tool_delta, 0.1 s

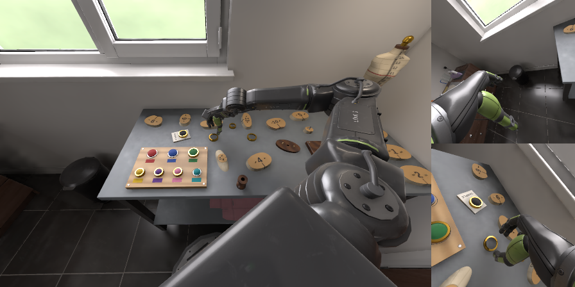R -3 454 481, 0 100 0, -54 0 84, 43, tips 15 17 124, 24 76 125, 6 76 125, -10 40 66, -21 39 60. L -573 163 13, 0 100 0, 57 0 -82, 96, tips 15 12 123, 21 -106 124, 4 -106 125, -13 -107 122, -28 -104 102. Base. Head -35 49. Camera 524, 0 76 65, 100 0 0

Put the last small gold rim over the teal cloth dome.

R445510501500500505501t500499500i500500500m500501500r500500500l500500500 L500500500 B500500500
